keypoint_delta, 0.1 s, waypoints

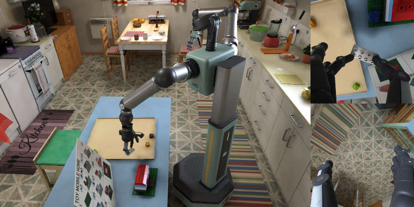R 344 717 1993, 0 100 0, -76 0 -65, 126, tips 0 -75 145, 23 74 147, 0 74 147, -23 74 147. L -186 979 971, -1 100 -2, -29 -3 -96, 40, tips 0 31 145, 23 -78 145, 0 -26 146, -23 -79 145. Base. Camera 1112, -2 56 83, 100 3 0

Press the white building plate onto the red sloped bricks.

R500499500500501500500501500 L515494471511501511490500486t500492498i500500500m500511497r500500500 B500500501
